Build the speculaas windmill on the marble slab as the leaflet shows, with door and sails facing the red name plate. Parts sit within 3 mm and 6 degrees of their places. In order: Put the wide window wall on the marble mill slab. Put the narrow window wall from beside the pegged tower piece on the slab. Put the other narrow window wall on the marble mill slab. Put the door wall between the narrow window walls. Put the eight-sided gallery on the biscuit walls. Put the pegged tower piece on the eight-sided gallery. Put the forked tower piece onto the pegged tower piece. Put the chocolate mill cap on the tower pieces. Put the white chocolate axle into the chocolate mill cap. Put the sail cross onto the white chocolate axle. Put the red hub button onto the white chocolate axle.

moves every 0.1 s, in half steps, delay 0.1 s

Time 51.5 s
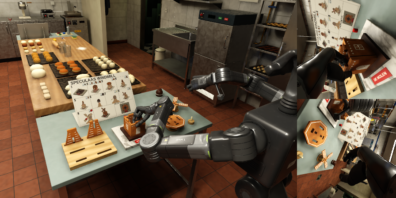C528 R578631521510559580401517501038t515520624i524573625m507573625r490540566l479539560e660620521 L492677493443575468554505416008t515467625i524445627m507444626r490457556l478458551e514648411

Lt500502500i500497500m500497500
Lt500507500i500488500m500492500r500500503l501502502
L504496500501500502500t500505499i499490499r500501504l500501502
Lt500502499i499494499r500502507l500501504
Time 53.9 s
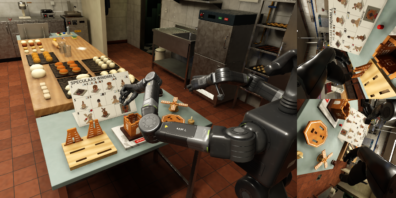C528 R578631521510559580401517501038t515520624i524573625m507573625r490540566l479539560e660619521 L474647499442573464553501415023t515472624i523434626m507434626r490460566l479461559e512631420

B500521500
B500535500
B501544500
B501550500
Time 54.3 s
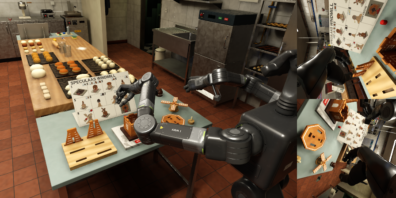C528 R570631517510559580401516501038t515520624i524573625m507573625r490540566l479539560e653619517 L466646494441573464553501415023t515472624i523434626m507434626r490460566l479461559e505631415

B501552500
B500549499
B500541499
B500530500
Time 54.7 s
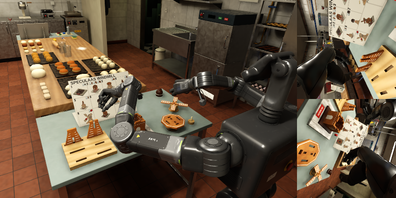C528 R550631504511558581401517501038t515520624i524573625m507573625r490540566l479539560e635619506 L446647482442573464553501415023t515472624i523434626m507434626r490460566l479461559e487631405

B500517500
hold
hold
hold
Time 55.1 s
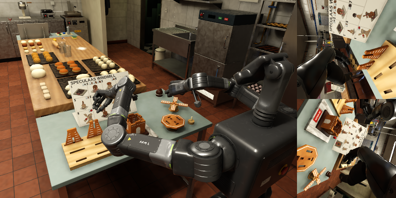C528 R546631502511558580401517501038t515520624i524573625m507573625r490540566l479539560e628620502 L441647479442573464553501415023t515472624i523434626m507434626r490460566l479461559e480631401

hold
hold
hold
hold
